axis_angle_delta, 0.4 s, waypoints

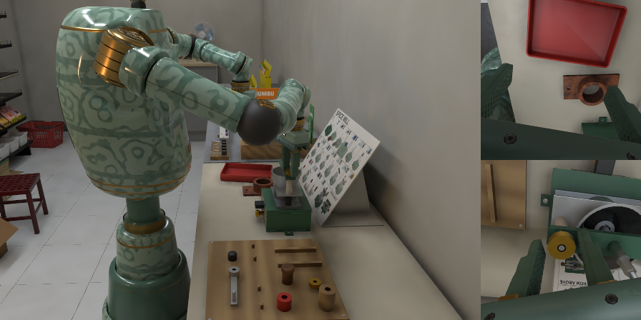R 430 -63 1008, 0 0 -100, -35 94 0, 36. L 308 332 1041, 0 0 -100, 97 -26 0, 98. Base. Camera 242 -1132 1431, 4 94 -34, 100 -4 0

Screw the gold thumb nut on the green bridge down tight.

right position: 0.0 0.0 -0.1; rotation: -0.01 0.00 1.00 48.5
left position: 0.1 0.0 0.0
base: 0.0 0.0 0.0
